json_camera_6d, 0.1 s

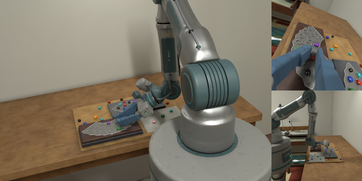R -68 115 1291, -83 50 25, -8 -55 83, 15. Base. Camera 755, -8 -88 -47
{"arm": {"position": [-0.068, 0.115, 1.291], "rotation": [-0.557, -0.667, -0.495, -0.079, -0.550, 0.831], "gripper": 0.015}, "base": [0.000, 0.000, 0.000]}

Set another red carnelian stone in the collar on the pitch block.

{"arm": {"position": [-0.069, 0.115, 1.291], "rotation": [-0.555, -0.666, -0.499, -0.079, -0.555, 0.828], "gripper": 0.026}, "base": [0.000, 0.000, 0.000]}
